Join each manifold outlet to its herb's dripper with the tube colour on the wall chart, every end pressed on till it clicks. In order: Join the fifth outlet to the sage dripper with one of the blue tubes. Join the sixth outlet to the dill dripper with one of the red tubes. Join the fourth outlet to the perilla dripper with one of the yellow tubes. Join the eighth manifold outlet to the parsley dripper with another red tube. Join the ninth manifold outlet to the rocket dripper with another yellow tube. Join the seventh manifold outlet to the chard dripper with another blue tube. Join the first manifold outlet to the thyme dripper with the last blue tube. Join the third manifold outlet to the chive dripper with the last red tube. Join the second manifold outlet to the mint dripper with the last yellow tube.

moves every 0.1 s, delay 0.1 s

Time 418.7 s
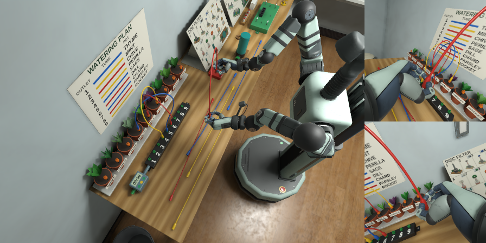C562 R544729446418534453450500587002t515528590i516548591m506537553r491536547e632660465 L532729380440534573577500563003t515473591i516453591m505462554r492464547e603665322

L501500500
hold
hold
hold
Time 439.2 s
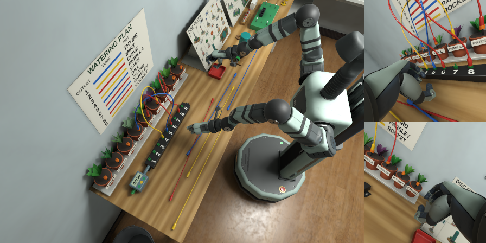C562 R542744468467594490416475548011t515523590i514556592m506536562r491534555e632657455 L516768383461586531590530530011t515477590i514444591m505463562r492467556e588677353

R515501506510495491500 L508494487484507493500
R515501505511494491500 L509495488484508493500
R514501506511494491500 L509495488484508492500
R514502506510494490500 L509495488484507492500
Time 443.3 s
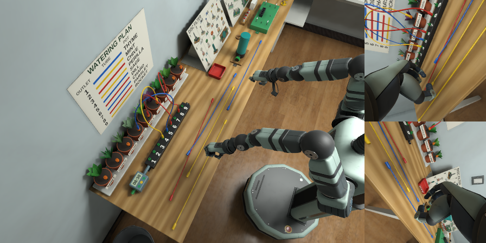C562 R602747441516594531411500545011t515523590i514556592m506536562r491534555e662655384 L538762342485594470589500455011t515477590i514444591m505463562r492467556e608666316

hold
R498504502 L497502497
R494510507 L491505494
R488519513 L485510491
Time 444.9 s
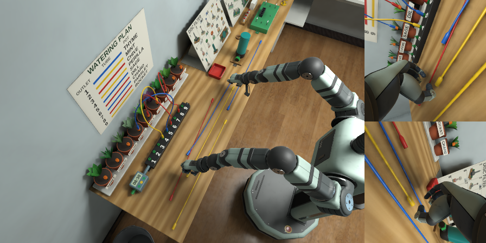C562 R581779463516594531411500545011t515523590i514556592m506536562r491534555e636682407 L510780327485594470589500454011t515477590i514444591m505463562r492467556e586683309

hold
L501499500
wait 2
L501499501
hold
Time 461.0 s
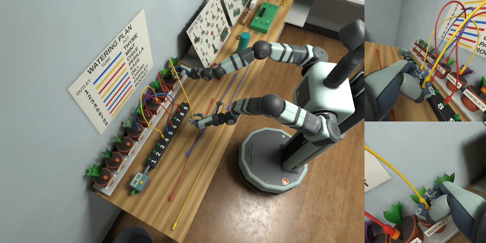C562 R488753459410529467467506594001t516528590i517547592m506537553r491536546e600707459 L514761395426531559562501578001t515471590i515452592m506462553r492463547e589689367

Rt502510495i501489493
Rt502512495
Rt501513494i503487492
Rt501514493i503486491
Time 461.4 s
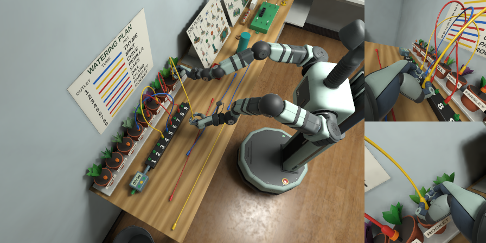C562 R487754460409527467468505594001t517529590i515547592m506537553r491536546e599708459 L514761395426532559562501578001t515471590i515452592m506462553r492463547e589689367

R502502498500499500500t501515492i504485490
R502502498503499502500
R503502498505500503500
R503502498507500504500
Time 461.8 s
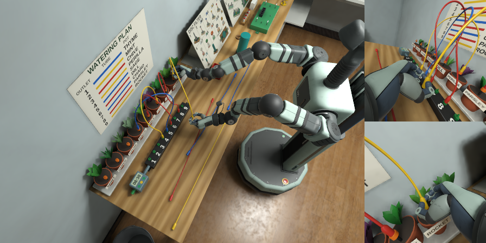C562 R487754460409527467467503594000t517529590i515547592m506537553r491536546e599708459 L514761395426532559562501578001t515471590i515452592m506462553r492463547e589689367

R502502498507500504500
R502502498506500503500
R502502498506500503500
hold
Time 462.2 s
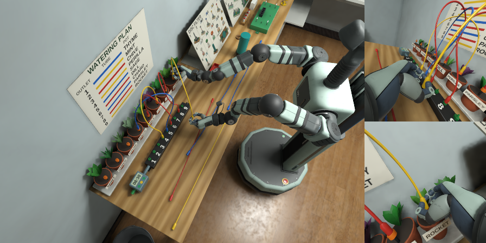C562 R488754459408525470467492594000t517529590i515547592m506537553r491536546e599710457 L514761395426531559562501578001t515471590i515452592m506462553r492463547e589689367

hold
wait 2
Rt500514492
R502502499500500500500t500518489i504481486
R502504499502500501500t501520488i505480484
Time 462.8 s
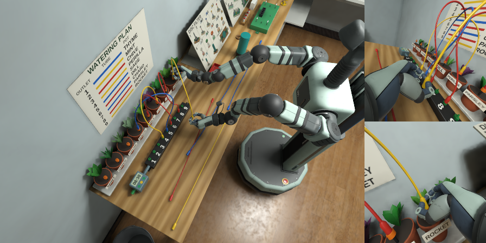C562 R488754459407524471467489594000t517529590i515547592m506537553r491536546e599711456 L514761395426531559562501578001t515471590i515452592m506462553r492463547e589689367

R502506499503500502500
R502509499504500501500
R502512499503500501500
R502514499
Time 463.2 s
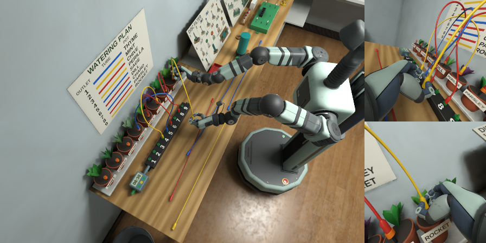C562 R488754459407522472468483593000t518530590i516547592m506537553r491536546e599713455 L514761395425531559562501578001t515471590i515452592m506462553r492463547e589689367

R502516500
R502516499
R502514499
hold
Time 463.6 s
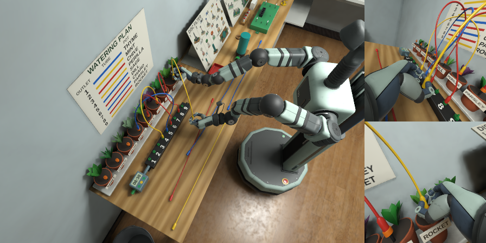C562 R487756459406521472468482593000t519530590i516547591m506537553r491536546e598716455 L514761395425531559562501578001t515471590i515452592m506462553r492463547e589689367

Rt499520487
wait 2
R502509499
R502506500
R502503500
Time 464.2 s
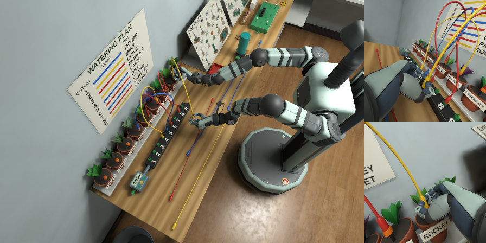C562 R487756459406522472468482593000t519530589i516547592m506537553r491536546e598716455 L514761395426531559562501578001t515471590i515452592m506462553r492463547e589689367

R501500500
R501498500
R501497500
hold
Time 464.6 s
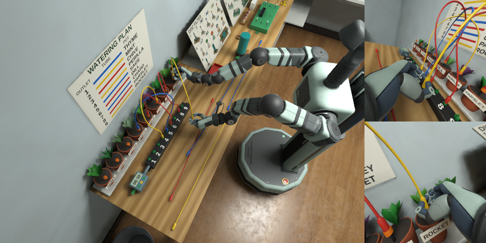C562 R487756459407523472468483593000t518530590i515547592m506537553r491536546e598714455 L514761395426531559562501578001t515471590i515452592m506462553r492463547e589689367

hold
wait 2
Rt500513493i503486492 L502501503
R501499500t500502499i500497499 L502502506
Rt500499500i500501500 L502503509
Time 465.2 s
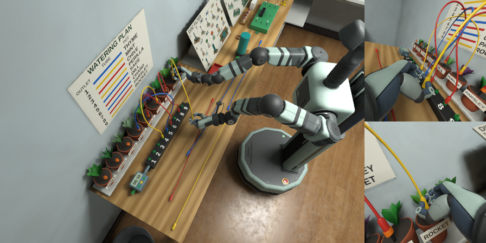C562 R487755459407523472468483593000t518530590i515547592m506537553r491536546e598714455 L514761396426531559562501578001t515471590i515452592m506462553r492463547e589689367

R503500501 L502503511499500501500
R508499502 L502505514
R513497505t500500499i500500499 L503506516
R521495507t500496500i500503499e503480504 L504506519500500501500
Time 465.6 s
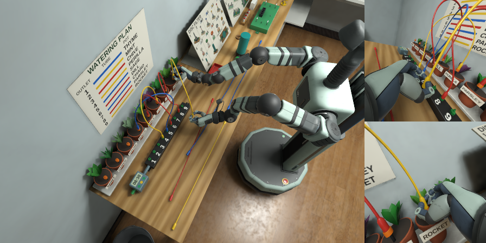C562 R488755459407523472468483593003t518528590i515549592m506537553r491536546e599712456 L514763400425531559562502578001t515471590i515452592m506462553r492463547e588692370

R527492509t498494501i499507500m500499504r500499504e505475506 L504507521500500502500
R531487509t498496501m500500505e508469508 L503508521
R533483510t498498500m500500505r500500505 L501508520499500501500
R535478511m499500505r500499505 L497507515
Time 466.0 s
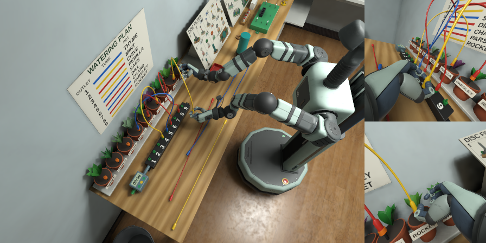C562 R498752463407523472468483593009t516524591i515555592m506537556r491535549e601701459 L515766408425530559562503578001t515471590i515452592m506462553r492463547e588698376

R537476510t499500500m499500504 L494508511
R534477509m500500503r500499503 L492507507
R528480507 L492506506
R521485506m500500501 L493504503
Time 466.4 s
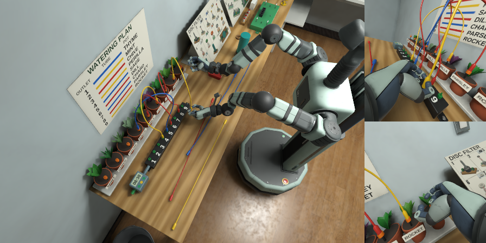C562 R513743467407522472468483593010t515523590i514556592m505537561r491534554e608686464 L512770414425531558562504578001t515471590i515452592m506462553r492463547e587703380

R515490504 L496503502
R508495502 L498502501
hold
R501499499
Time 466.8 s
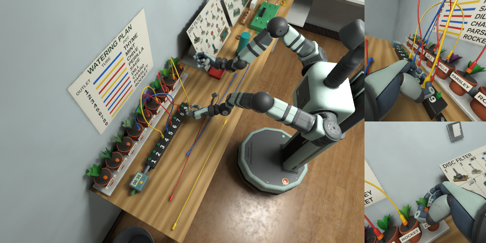C562 R519739469407523472468483593010t515523590i514556592m505537562r491534555e612680467 L510771415425531558562504578001t515471590i515452592m506462553r492463547e587705381

hold
hold
hold
R501499499
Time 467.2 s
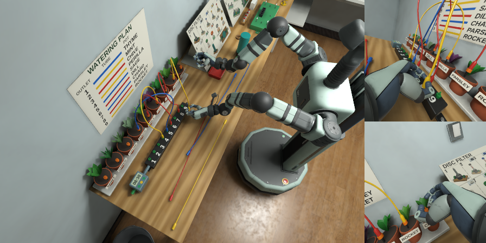C562 R519739469407523472468483593010t515523590i514556592m505537562r491534555e612680467 L510771415425531559562504578001t515471590i515452592m506462553r492463547e587705381

R501499498
hold
hold
hold
L498499503
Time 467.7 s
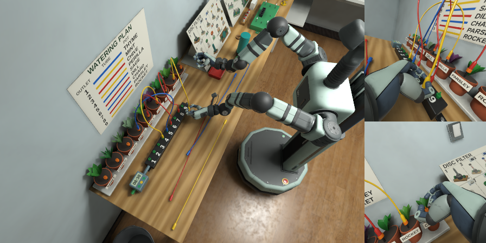C562 R519739469407523472468483593010t515523590i514556592m505537562r491534555e612680466 L510771415425531558562504578001t515471590i515452592m506462553r492463547e587705381

L495500507
L491501512
L488502515499500499500
L486502516
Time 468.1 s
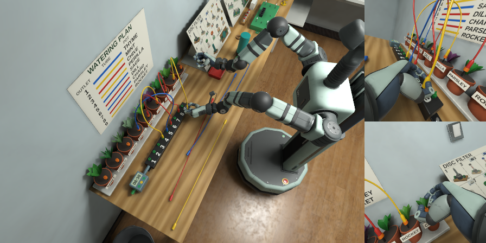C562 R519739469407523472468483593010t515523590i514556592m505537562r491534555e612680466 L507772419425531558562504578001t515471590i515452592m506462553r492463547e587707382

L487502516499500499500
L490501513500500499500e500514504
L493500510500500499500e499512502
L496499504e498508499
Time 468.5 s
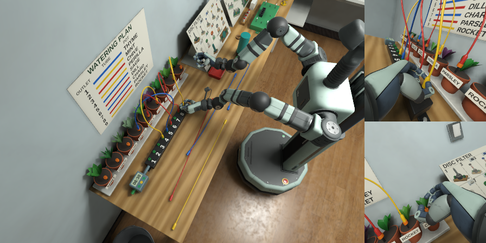C562 R519739469407523472468483593010t515523590i514556592m505537562r491534555e612680466 L501773425425533558562504578001t515471590i515452592m506462553r492463547e588712386

Le499504500
hold
hold
hold
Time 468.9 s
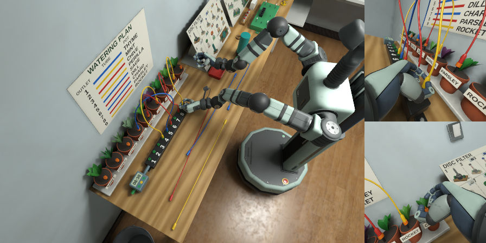C562 R519739469407523472468483593010t515523590i514556592m505537562r491534555e612680466 L500773426426533558562503578001t515471590i515452592m506462553r492463547e588713386

hold
hold
hold
hold
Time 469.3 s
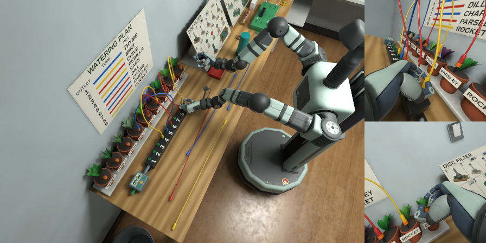C562 R519739469407523472468483593010t515523590i514556592m505537562r491534555e612680466 L500773426426533558562503578001t515471590i515452592m506462553r492463547e588713386

hold
L502502499
L502505498
L501505498
L501504499
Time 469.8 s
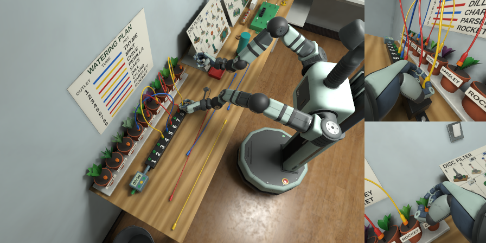C562 R519739469407523472468483593010t515523590i514556592m505537562r491534555e612680466 L501775426426533558562503578001t515471590i515452592m506462553r492463547e587714386

L502504500499500501500
L502505500499500503500
L502505499499500503500
L502504499499500503500t500492497i502509494
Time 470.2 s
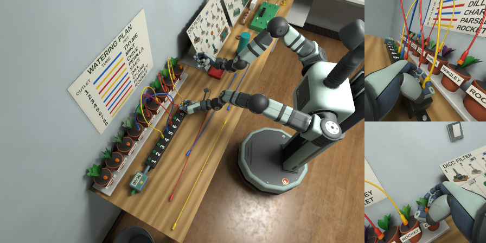C562 R519739469407522472468483593010t515523590i514556592m505537562r491534555e612680466 L501776426425531558562506578001t515472591i515452592m506462553r492463547e587716386

Lt500490496i502510493
Lt500489495i502512492
L501502499t500487493i502513491
Lt500486492i500514490
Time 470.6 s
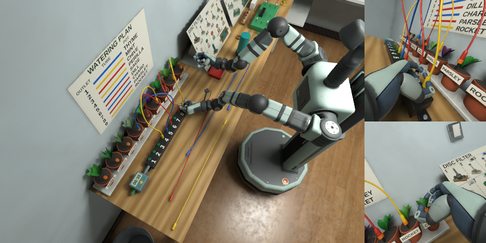C562 R519739469407522472468483593010t515523590i514556592m505537562r491534555e612680466 L501776426424530558562508578001t516471590i518453591m506462553r492463547e588718387

L501502499t500485492
Lt501485492
hold
Lt501484492i503515490
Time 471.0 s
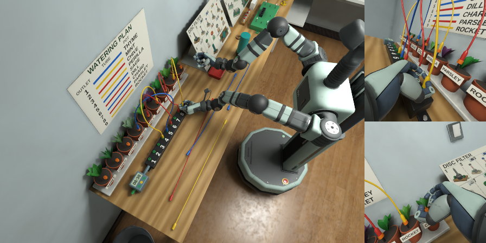C562 R519739469407523472468483593010t515523590i514556592m505537562r491534555e612680466 L501776426424530558562508578001t516471590i516453591m506462553r492463547e588718387

L502504500498500499500t502480487i504519485e499505497
L502506500495500499500t502479487e497508497
L502508500495500499500e499509499
L502510500495500499500e499511500
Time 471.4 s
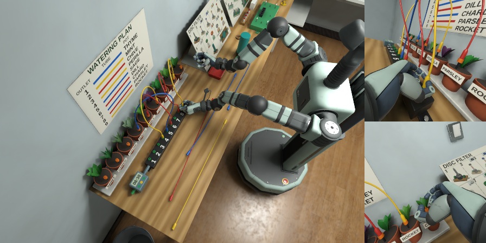C562 R519739469407523472468483593010t515523590i514556592m505537562r491534555e612680466 L500777426424532556562511578001t517471590i515453591m506462553r492463547e587719386

L502512501
L503514501
L503515501
L503515501
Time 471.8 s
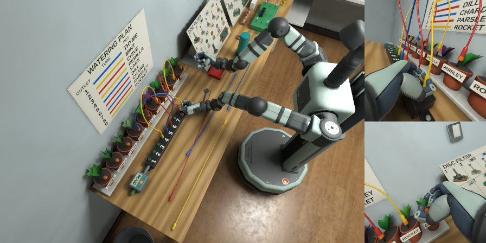C562 R519738469407522472468483593010t515523590i514556592m505537562r491534555e612680466 L500779426424534555562514577000t520469590i515452591m506462553r492463547e587721386

R500500500 L503513501t497481488i505520484
Lt498481487i505519486
hold
hold
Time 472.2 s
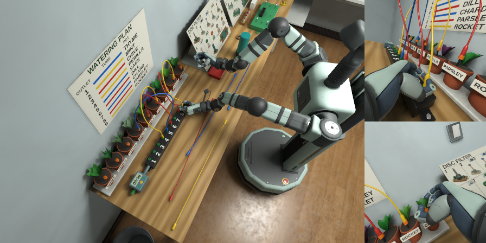C562 R519738469407522472468483593010t515523590i514556592m505537562r491534555e612680466 L500779426423533555562514577000t520469589i515452591m506462553r492463547e587722386

L503512500
hold
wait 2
L503509500
L502505500
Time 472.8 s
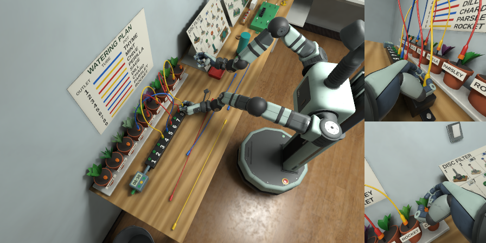C562 R519739469407522472468483593010t515523590i514556592m505537562r491534555e612680466 L500779426424534555562515577000t521469589i515452591m506462553r492463547e587722386

L502502499500500499500
L502500499
L501498499
L501497499
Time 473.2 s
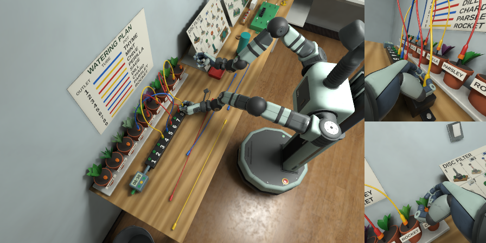C562 R519739469407523472468483593010t515523590i514556592m505537562r491534555e612680466 L500779426424535555562514577000t520469589i515452591m506462553r492463547e587721386

hold
Lt498484490i504516489r500500499
Lt498489493i503513492m500499499
Lt497492496i502510495
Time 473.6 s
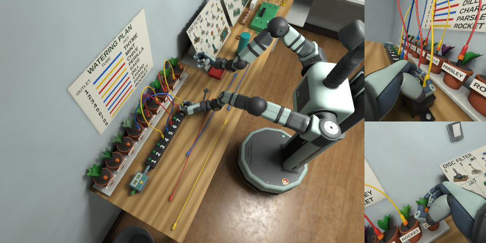C562 R519739469407523472468483593010t515523590i514556592m505537562r491534555e612680467 L500778426424535555562514577000t519469590i515452591m506462553r492463547e587720386

Lt498491495
Li502509495
hold
Lm500501501
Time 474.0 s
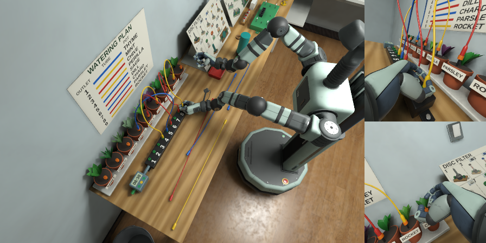C562 R519739469407523472468483593010t515523590i514556592m505537562r491534555e612680467 L500778426424535555562514577001t518471590i516452592m506461552r492463546e587720386

L501498498t499487493i501512493
Lt500485492i502514491
Lt500483490i502516489
Lt501481488i503517488
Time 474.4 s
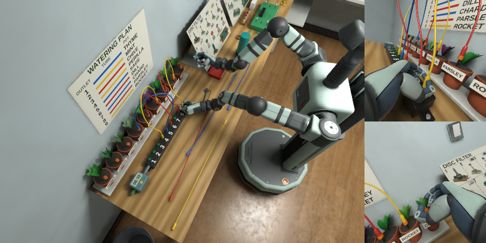C562 R519739469407523472468483593010t515523590i514556592m505537562r491534555e612680467 L500778426424535555562514577001t518471590i516453591m506462553r492463546e587720386

Lt502479486i505518486
hold
hold
hold
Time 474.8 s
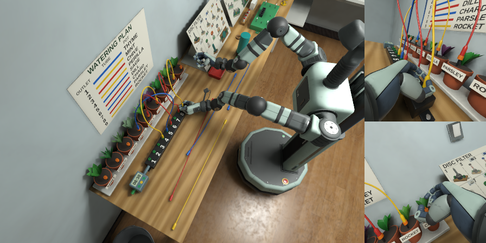C562 R519739469407523472468483593010t515523590i514556592m505537562r491534555e612680467 L500778426424535555562514577000t518470590i515453591m506462553r492463546e587720386

R503499500501499499500 L501499499t501483489i504516489
R506499500502499497500 Lt500493497i501507497
R509499501504498496500e504492495 L502499499t500501500i500501500
R510501503506497494500 L503499498i500499500
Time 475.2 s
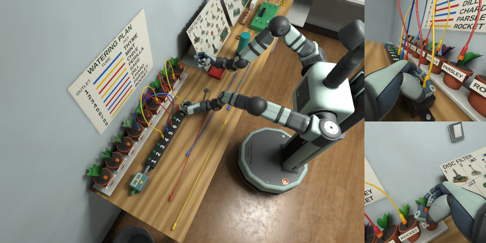C562 R520739469408525471466482592010t515523590i514556592m505537562r491534555e613679467 L500778426424535555562514577001t519471590i515453592m506462553r492463546e587720386

R513500504508496493500 L507498495t500501499
R516500505509495492500 L513497490t500500499i500499499
R517500505509495491500 L521494484t500502499i500498499
R517500504510495490500 L526492479t498506501i499493500m500501503r500501503
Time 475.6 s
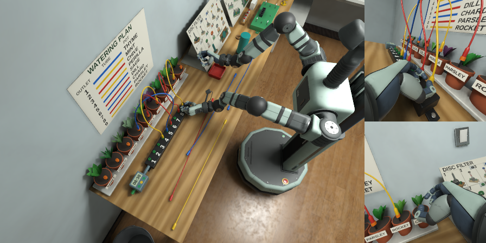C562 R525739471413538469458475587010t515523590i514556592m505537562r491534555e617673465 L504778423424535555562514577003t519472589i515451591m506462553r492463546e586717384

R517500504510494489500 L531488475t497504501m500501506r500502505
R517500504510494490500 L533485474499500500500m500501506r500502506
R518500505510495490500 L530485476496502498500t498500500m500500505r500501505
R518501505510495490500 L523487479493504496500m500500504r500501504
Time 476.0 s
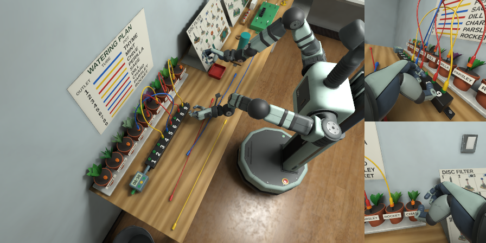C562 R532741473422555470448470580010t515523590i514556592m505537562r491534555e624667464 L516773413424536555562515577010t516477590i514445592m506464559r492466552e584709376

R517500505510494490500 L515490482489506495500
R516500505510494490500 L509493485485507494500
R517501505510495490500 L506495487484507493500
R517501505510495489500 L505495488484508493500
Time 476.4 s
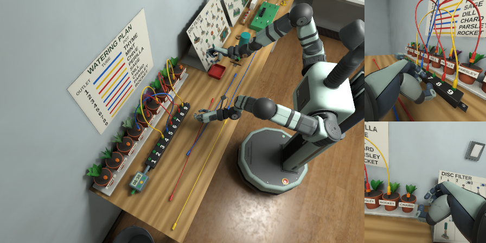C562 R539741476433570473437467571010t515523590i514556592m505537562r491534555e630662464 L522769406432551553570522568010t515477590i514444592m506464562r492467555e585698369

R517501505511494489500 L506495488484508493500
R517500505511494490500 L507494488484508493500
R517501505510495490500 L507494488484508492500
R517501505510495490500 L506494488484508492500
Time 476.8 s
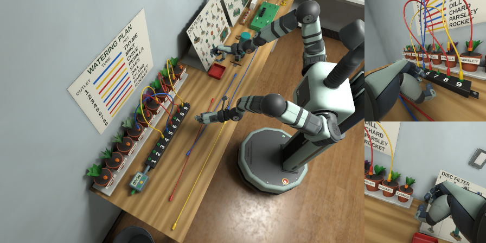C562 R547742479447582480427467560010t515523590i514556592m505537562r491534555e635658463 L525768401444569547580528553010t515477590i514444592m506464562r492467555e590687365

R517501504510494490500 L505495488484508493500
R516501504510494490500 L505495489484508493500
R516501505510495490500 L505495489484508493500
R517501505510495490500e507497489 L506495489484508493500
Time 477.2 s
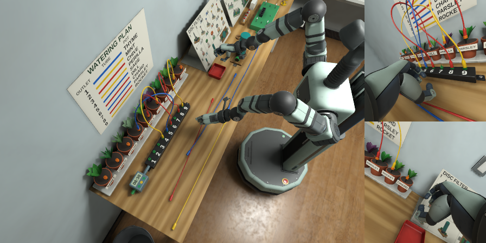C562 R554744481461591489418471550010t515523590i514556592m505537562r491534555e639656461 L527767396457584535588530537010t515477590i514444592m506464562r492467555e595678362

R517501504510495490500 L506495488484508492500
R517501504510495490500 L505495488484507492500
R517501504510494490500 L505495489484507493500
R517502505510494490500 L506496490484508493500
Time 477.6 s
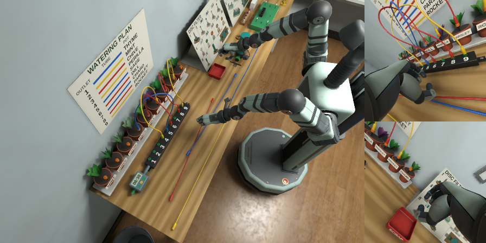C562 R561744483475597501411476540010t515523590i514556592m505537562r491534555e643655457 L529766390470594518594526520010t515477590i514444592m506464562r492467555e600672360

R517502505510495490500 L506496490484508493500
R516502505511495490500 L506495489484508493500
R516501504510495490500 L506496489484508493500
R517502504510495490500 L506496489484508493500
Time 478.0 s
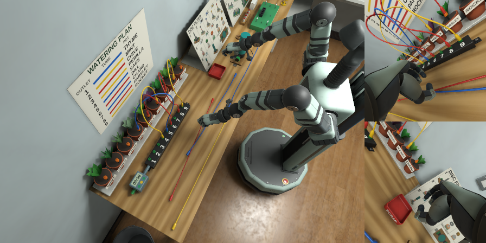C562 R568746486488598514406485529010t515523590i514556592m505537562r491534555e645654453 L532764385481598498598519503010t515477590i514444592m506464562r492467555e604669361

R517502504510495490500 L506497490484507493500
R515502504509495490500e502500495 L505496490484507493500
R513501504508496492500e502499501 L505497490486507494500
R511502503506496494500e502499502 L505497492488506494500
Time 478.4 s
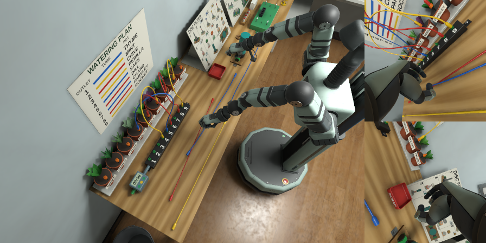C562 R574746488501596527402495521010t515523590i514556592m505537562r491534555e647654449 L534763380490597478599508489010t515477590i514444592m506464562r492467555e606667365

R509501502505497495500 L504498494491504496500
R507501501504498496500 L503498496493503497500
L502499497
hold
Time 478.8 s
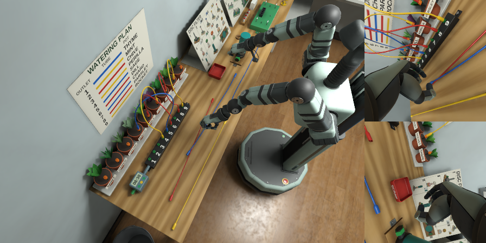C562 R578747489506594533401500517010t515523590i514556592m505537562r491534555e648654448 L536762378494594466599500483010t515477590i514444592m506464562r492467555e608666368

hold
R501499500
hold
B493498495
B482494487
B469490477
